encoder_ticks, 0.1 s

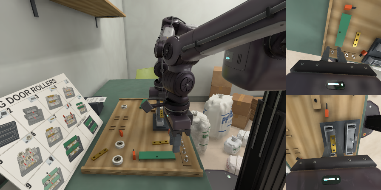R joints 103 11 -111 100 -69 9 88, 423 0 890, 0 0 -100, -100 -1 0, 15. L joints 119 56 -129 123 -69 5 -19, 396 245 904, 0 0 -100, 15 -99 0, 24. Torso joints 709. Base. Camera 459 624 1221, 7 -93 -36, -100 -7 -4
3222,2177,781,3187,1259,2155,3046,15,3401,2685,582,3447,1259,2108,1836,24,709,0,0,2048

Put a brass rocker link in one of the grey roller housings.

3220,2177,779,3185,1261,2153,3044,0,3400,2685,582,3446,1259,2108,1836,24,709,0,0,2048
